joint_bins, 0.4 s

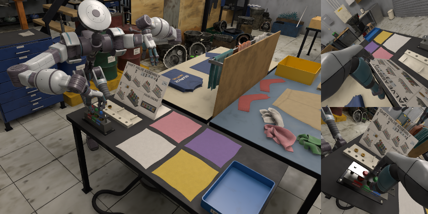R joints 120 54 -78 92 121 -83 -69, 724 -233 120, 1 0 -100, -29 96 0, 31, tips 22 32 153, 29 83 154, 6 84 154. L joints 138 57 -68 125 79 -98 64, 637 193 343, 0 0 -100, -100 0 0, 119, tips 22 14 152, 30 -130 154, 6 -130 154. Torso joints 287. Base. Camera 1962 -606 941, -69 48 -53, 54 84 5

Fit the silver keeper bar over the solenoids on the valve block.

128 128 128 128 128 128 128 75 127 111 132 128 141 131 128 134 130 128 128 128 128 128 128 128 255 128 128 128 128 128 128 128 128 128 128 128 128 128
